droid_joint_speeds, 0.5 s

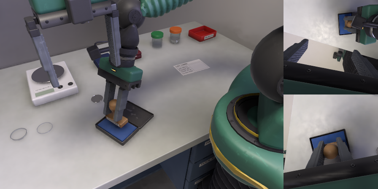R joints -26 77 65 62 -57 57 -29, 370 351 923, -10 32 -94, 95 30 0, 30. L joints 34 0 -7 117 0 63 -41, 309 413 1125, 0 0 -100, 0 -100 0, 110. Torso joints 684. Camera -42 506 1345, 66 -40 -64, -54 -84 -2

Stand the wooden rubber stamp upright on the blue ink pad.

[0.01, 0.05, 0.09, 0.02, -0.12, 0.03, 0.06, 1.00, 0.00, 0.00, 0.00, -0.01, 0.00, 0.01, 0.00, 0.00, -0.002]
